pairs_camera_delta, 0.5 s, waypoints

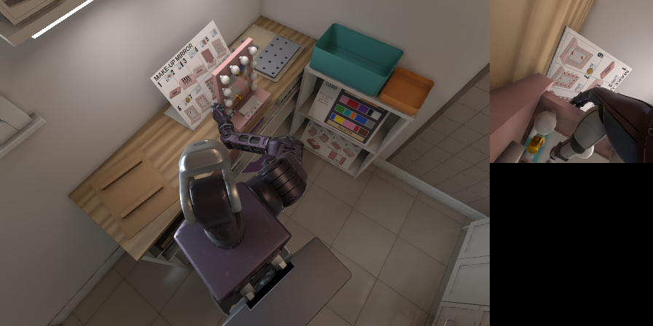R -87 -246 1134, 36 -71 60, -92 -35 14, 72, tips 13 -3 104, 20 81 106, 6 82 105, -8 34 55, -18 33 50. Base. Camera 1817, -4 -43 -90

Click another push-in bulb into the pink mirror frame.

position x=-1 y=-17 z=-34 rotation rx=+0.0 ry=+0.0 rz=+0.0 grip=-13 thumb thumb_x=+0 thumb_y=+3 thumb_z=+0 index index_x=+0 index_y=-7 index_z=+0 middle middle_x=+0 middle_y=-10 middle_z=+0 ring ring_x=+0 ring_y=+0 ring_z=+1 little little_x=+0 little_y=+0 little_z=+1 | base forward=+0 left=+0 turn_left=+0.0
